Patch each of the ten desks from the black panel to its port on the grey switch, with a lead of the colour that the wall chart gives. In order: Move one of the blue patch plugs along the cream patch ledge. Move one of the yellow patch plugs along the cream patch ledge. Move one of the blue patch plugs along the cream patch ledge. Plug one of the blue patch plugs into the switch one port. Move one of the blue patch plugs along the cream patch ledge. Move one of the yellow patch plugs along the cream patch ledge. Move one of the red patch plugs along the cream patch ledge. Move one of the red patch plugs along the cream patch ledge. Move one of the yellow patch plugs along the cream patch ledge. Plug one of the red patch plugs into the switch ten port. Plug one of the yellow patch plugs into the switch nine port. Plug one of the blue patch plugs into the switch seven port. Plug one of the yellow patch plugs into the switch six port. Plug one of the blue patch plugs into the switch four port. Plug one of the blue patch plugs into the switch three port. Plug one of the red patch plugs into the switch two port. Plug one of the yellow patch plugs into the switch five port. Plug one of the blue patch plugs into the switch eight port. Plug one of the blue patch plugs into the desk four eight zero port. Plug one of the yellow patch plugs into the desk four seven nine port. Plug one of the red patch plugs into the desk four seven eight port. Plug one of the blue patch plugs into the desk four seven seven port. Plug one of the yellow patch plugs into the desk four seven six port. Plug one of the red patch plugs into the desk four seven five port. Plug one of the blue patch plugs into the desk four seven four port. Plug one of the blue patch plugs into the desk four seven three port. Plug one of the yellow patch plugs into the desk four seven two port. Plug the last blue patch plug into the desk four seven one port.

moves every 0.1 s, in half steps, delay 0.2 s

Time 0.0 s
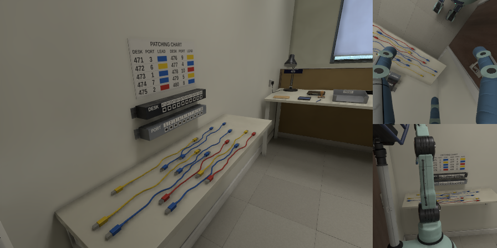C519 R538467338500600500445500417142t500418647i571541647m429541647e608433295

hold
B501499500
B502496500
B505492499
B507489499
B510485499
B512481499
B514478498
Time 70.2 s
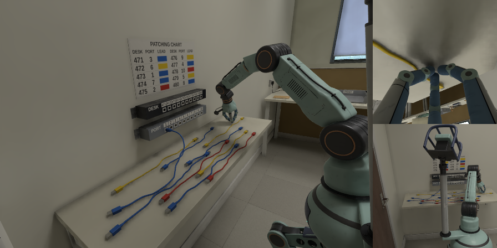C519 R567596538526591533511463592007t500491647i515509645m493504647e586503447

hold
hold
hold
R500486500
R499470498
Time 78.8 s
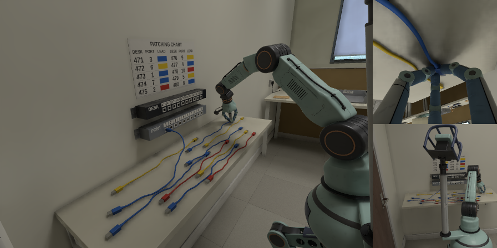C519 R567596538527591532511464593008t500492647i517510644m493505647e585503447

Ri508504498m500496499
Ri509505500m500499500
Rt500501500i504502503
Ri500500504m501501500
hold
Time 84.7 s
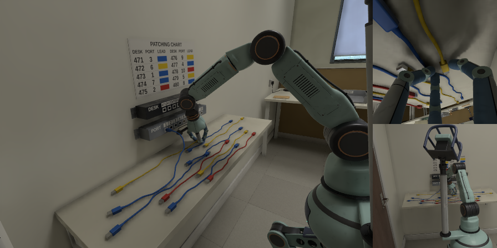C519 R513596467523592533504465594019t500492646i531518647m493505647e567494416

Rm500499500
hold
Ri492495500
Ri492495502
Ri484491495
Ri483490493
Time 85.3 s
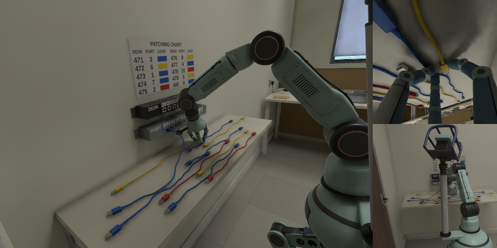C519 R513596467523591533505465593018t500492646i530517647m493505647e567495416

Ri483490492
Ri484490491
Ri484490490m503500498
Rm504501498
Rt500502500m506501497
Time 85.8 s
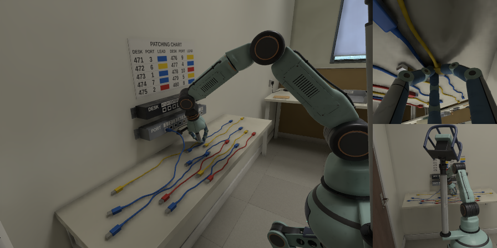C519 R513596467523591533505465593009t500491647i517510644m491503647e567495416

Rm507502497
Rt500503499m508503497
hold
hold
hold
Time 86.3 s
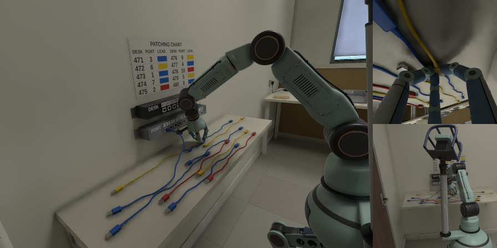C519 R513596467523591533505465593008t500492647i517510644m492504646e567495416

hold
hold
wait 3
R500498500
R501492502
R507488510
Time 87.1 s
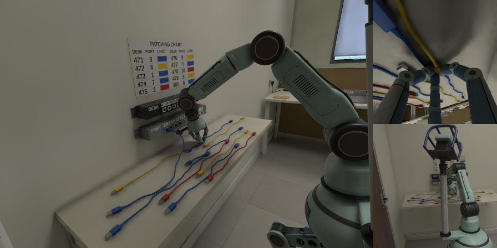C519 R513596467523591533505465593008t500492647i517510644m493505646e567495416

R514484520
R523486536
R531488550
R539490557
R543492562
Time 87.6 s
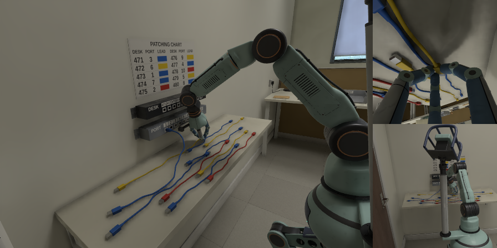C519 R516593472523591533505465594009t500491647i517509643m493504646e570493417

R548496566502498499500
R552498571
R555498574
R557498577
R558498579
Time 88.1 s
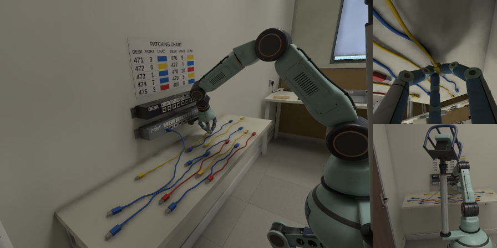C519 R528591489523591534504465593009t500491647i517509643m493504646e575492423

R557500577
R556500576
R555500574501498497500
R553500577
R543504575502500499500
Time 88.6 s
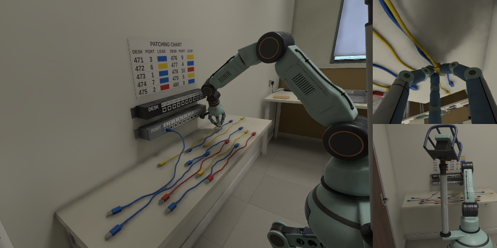C519 R544591511523591533504465594009t500491647i517509643m493504646e580494431

R534508575
R524508573
R519510566
R514514555502498499500
R506514532
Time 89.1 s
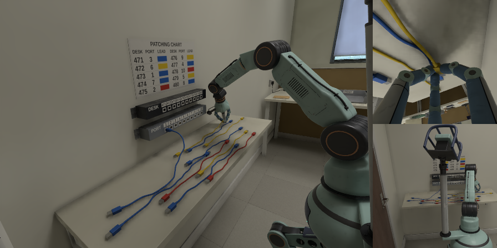C519 R554593531524591534503465593009t500491647i517509643m493504646e582501442

R501514513
hold
hold
hold
Rt500502499i509505499m500499501
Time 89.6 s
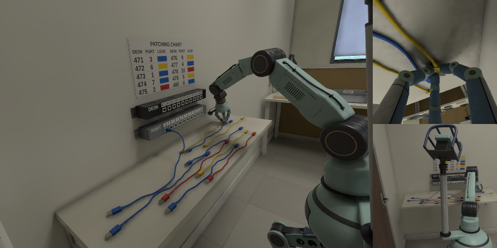C519 R556596539524591534502464593009t500491647i517509643m493504646e581507448

R500500500t500504498i508504498
Rt500504497i508504498
Rt500502498i509505499
Rt500500499i504503503
Rt500500501i500501504
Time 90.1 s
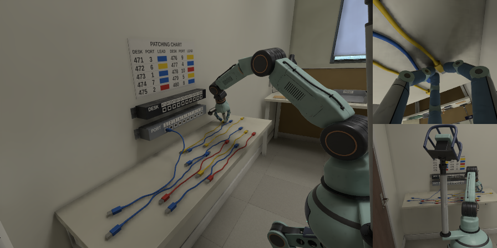C519 R556596539524591535502464593013t500493646i524513642m493505647e582506448

Rt500500501i497499503
Ri498499502m500500499
hold
hold
R500486500i499500501
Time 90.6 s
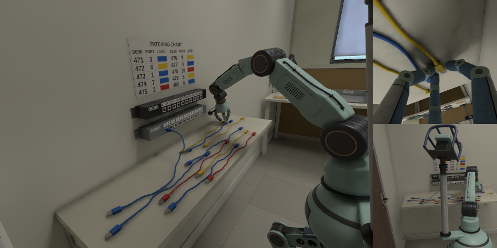C519 R556596539524591535502464593016t500492647i527515646m492505647e582506448

R502472499
R505460491m501499500
R510454478
R521460453500502500500
R534474430
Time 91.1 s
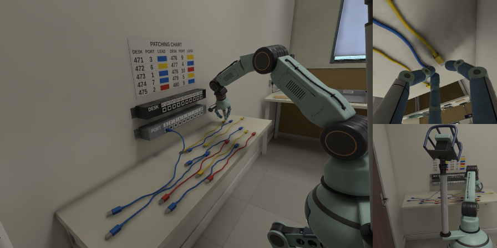C519 R557589538524591535502464593015t500492647i526515647m492505647e583504446

R541482416500502500500
R545486410
R546488407500502500500
R545488410
R544488408497504499500
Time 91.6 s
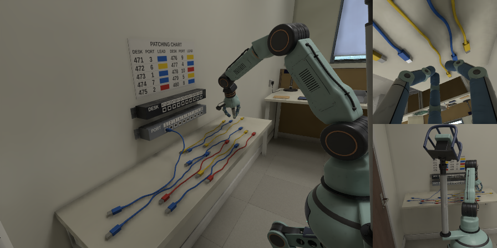C519 R567583518524590536503463593015t500492647i526515647m493505647e590488430

R546488407497504499500
R544488408
R543488410
R539498421
R532510435499504498500
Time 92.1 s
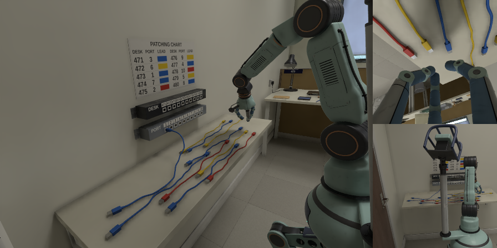C519 R579580492524590535505463593015t500492647i526515647m493505647e600475410

R518522463
R503528488498502501500
R500522500498500501500
hold
R500500500
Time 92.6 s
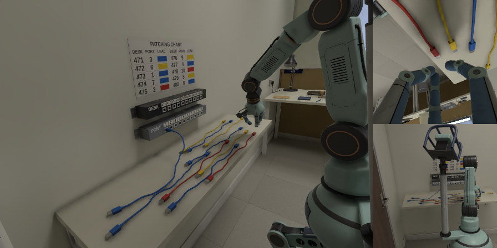C519 R585584481525590535506463593015t500492647i526515647m493505647e605472402

hold
hold
R500510500
R500520500498500501500
R498534501
R500542500496500502500
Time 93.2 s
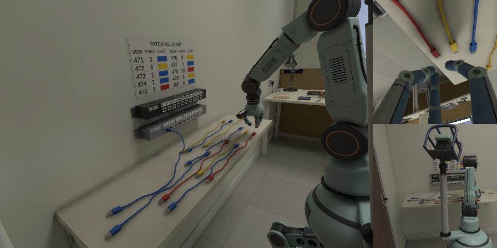C519 R585585481525591535506463593015t500492647i526515647m493505647e605473403

R500538500
R500530500
R499522498
R500514500
R500506500
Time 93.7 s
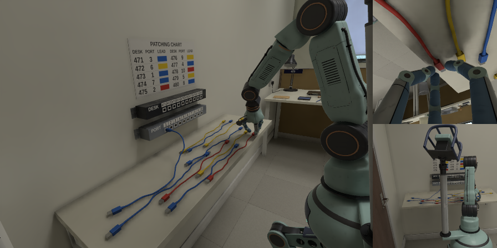C519 R585594481524591533507465593015t500492647i526515647m493505647e601475409

hold
hold
hold
Ri492495502
Ri484491494
Ri483490493
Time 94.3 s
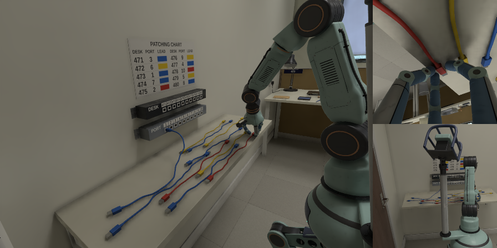C519 R585596481524591533506465593015t500492647i526515647m493505647e600475410

Ri483490491
Rt500501499i484490491m502500499
Rt500502498i485489490m503501498
Rt500504498m505503498
Rt500506497m506504498
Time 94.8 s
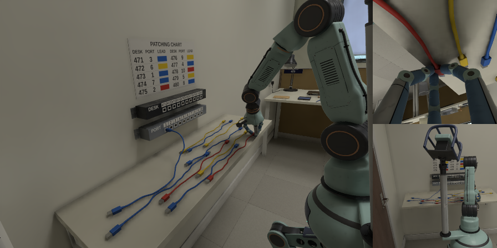C519 R585596481524591533506465593009t500490647i515511645m491503647e600475409

Rt500508497m508505498
hold
hold
R500496500
R501492502
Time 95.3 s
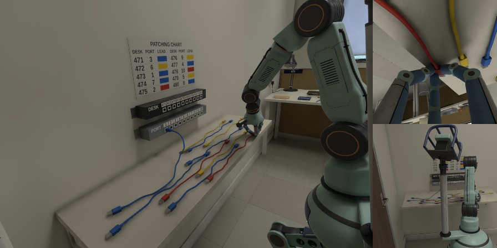C519 R585596481524591533506465593009t500491647i516511644m492504647e600475410

R504488509
R512486521
R521486537
R529488549500498500500
R535490557
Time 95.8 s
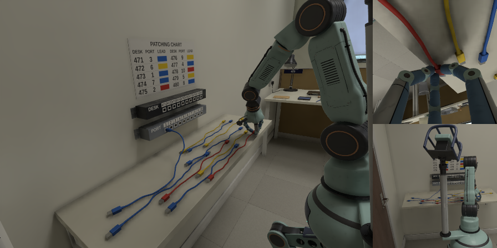C519 R586594483524591533506465593009t500491647i516511644m492504647e601475409

R538492564502498499500
R542496569
R545496574
R545498576502498499500
R546502578
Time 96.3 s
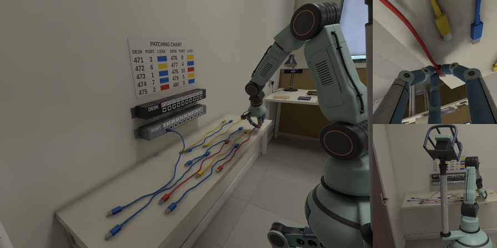C519 R596592499523591533505465594009t500491647i516511644m492504647e601477416

R544506572504498498500
R540508565
R535510559
R529514550502498499500
R517516527
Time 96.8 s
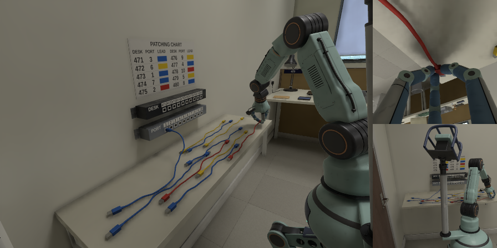C519 R608592519523591534504464593009t500491647i516511644m492504647e602483430

R506512508
R500506500
hold
hold
hold
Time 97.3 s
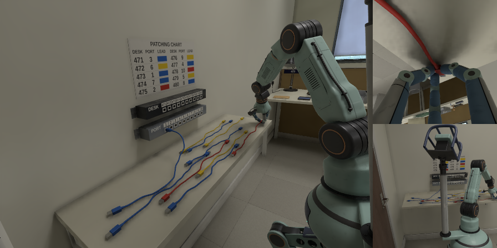C519 R612596526523591535503464593009t500491647i516511644m492504647e603486436

Rt500501499i509505499m501499500
Rt500502499i508504498m502499500
Rt500503499i508504498m502498500
Rt500502500i509505500m501499500
Rt500501500i504502503m500499500
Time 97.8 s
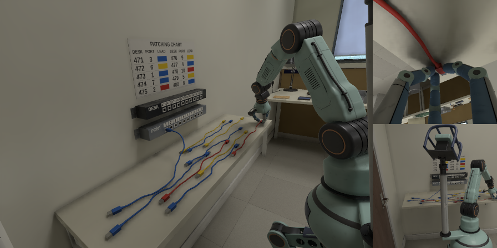C519 R612596526523591535503463593012t500492646i522514643m493504647e603486436

Rt500500499i501500503
Rt500500499i499498503
Rm500500499
Ri499499501
hold
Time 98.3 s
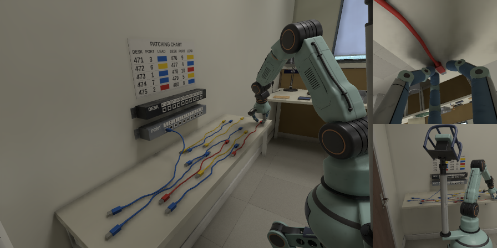C519 R612596526523591535503463593016t500492646i527515646m493504647e603486436

hold
R500488500
R500472500
R495460494500496500500
R489456485500492500500
R475464470500482500500
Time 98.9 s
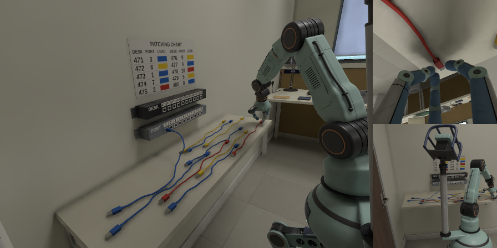C519 R611592526523591535502463593015t500492646i526515647m493505647e603485434

R462480456499474498500
R455490444499468498500
R454496442498464501500
R451496441498464501500
R451496441498464501500
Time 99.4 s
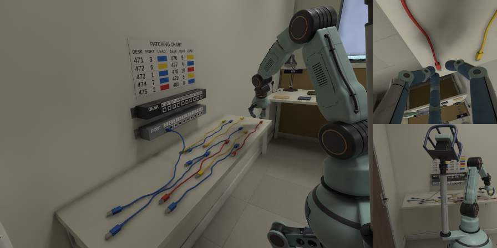C519 R601585514514591540478463590015t500492646i526515647m493505647e604477419

R451496441498464501500
R451496441498466501500
R449496442500466500500
R449496440500464500500
R449496442499464503500
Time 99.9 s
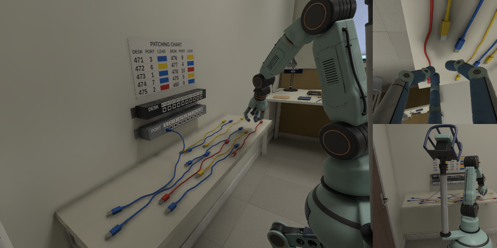C519 R589584499502591542452464580015t500492646i526515647m493505647e605474408

R448496443498462501500
R448494443498462501500
R447496441498464501500
R448496443498464501500
R448496443498464501500
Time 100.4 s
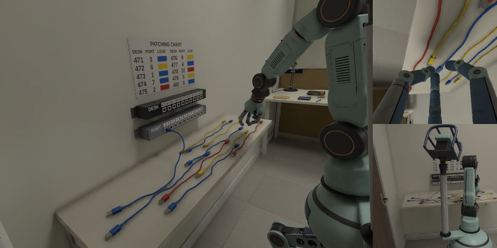C519 R574582483487591541427464558015t500492646i526515647m493505647e609471396

R448496443498464501500
R447494441498464501500
R447496441498464501500
R445496442498464501500
R445496442498464501500
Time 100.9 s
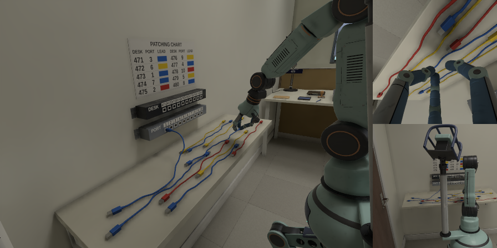C519 R560581466475591534412464531015t500492646i526515647m493505647e614470390

R445494442498464501500
R445494442498464501500
R442494441498462501500
R443496442498462501500
R445496442498464501500
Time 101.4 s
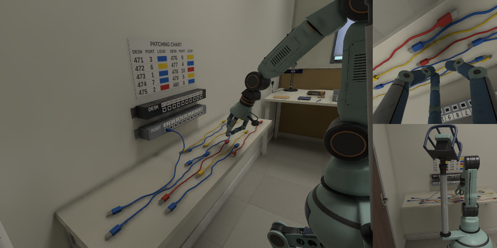C519 R545580450465591523407464500015t500492646i526515647m493505647e617469389

R445496442498464501500
R442494441498464501500
R442494441498464501500
R442496441498464501500
R442496441498464501500
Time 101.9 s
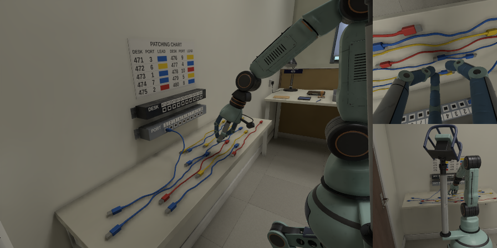C519 R528578431459591509413465465015t500492646i526515647m493505647e616470393

R441496439498462501500
R444496440496464502500
R444498440496464502500
R442498441498464501500
R441500439498462501500
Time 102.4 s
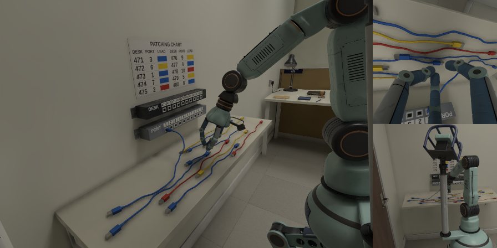C519 R515577416459591495428464441015t500492646i526515647m493505647e610471397

R441500439498464501500
R442500441498464501500
R443502438498464501500
R441502437499464503500
R441502439499464503500
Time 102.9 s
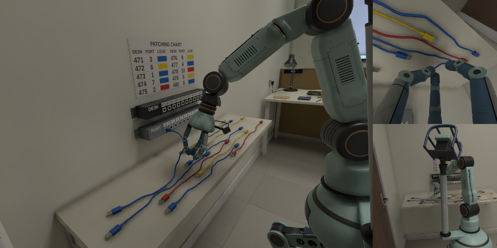C519 R499577399463591481452464420015t500492646i526515647m493505647e597474400

R444502440498464501500
R442502436498464501500
R446502439500466500500
R451510445500468500500
R460518455498474501500
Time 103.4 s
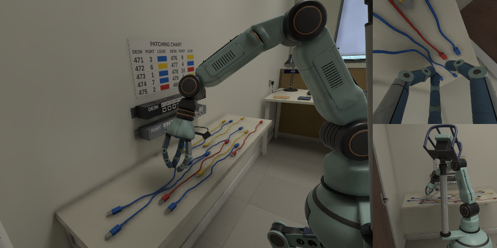C519 R484578381472591469482464409015t500492646i526515647m493505647e581481399

R478528475499486503500
R494532492
R500520500498500501500
hold
hold
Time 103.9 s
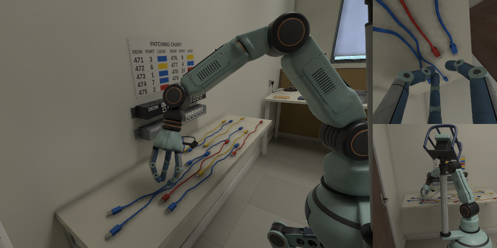C519 R477584373476591465497464407015t500492646i526515647m493505647e569487397

hold
R502510499
R501520497502500499500
R501534497502502499500
R501542497
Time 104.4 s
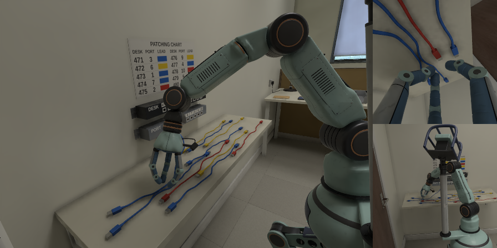C519 R477586373476591465496463407015t500492646i526515647m493505647e569488397

R502538499
R500530500
R500522500502500499500
R500514500
hold
